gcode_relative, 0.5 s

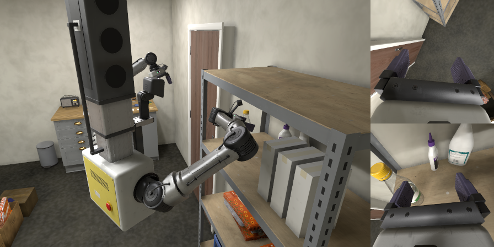R 602 -271 174, 77 -56 -32, -58 -81 2, 94. L 509 277 308, 21 -36 -91, -94 20 -29, 94. Base. Camera -424 -835 631, 66 65 -37, 70 -71 -1

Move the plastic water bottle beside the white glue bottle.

T1 G91 G1 X13.2 Y71.4 Z-60.7 A-0.1 B-1.9 C3.1 S93.9
